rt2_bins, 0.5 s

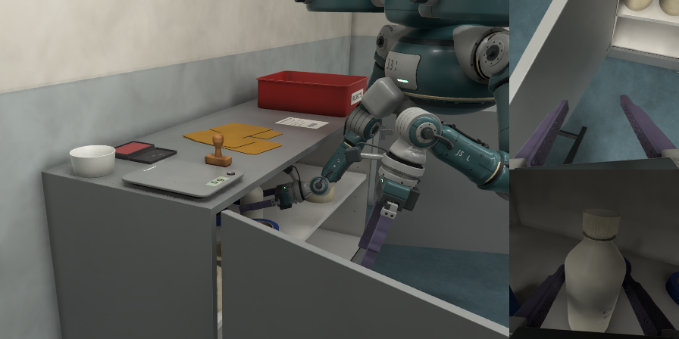R 377 -373 81, 87 -40 -28, -42 -91 0, 80. L 362 303 250, 29 -7 -96, -45 -89 -7, 80. Camera 788 1005 659, -29 -91 -31, -95 30 1

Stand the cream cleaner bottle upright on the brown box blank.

0 128 128 128 128 128 128 59 128 128 128 128 128 128 0
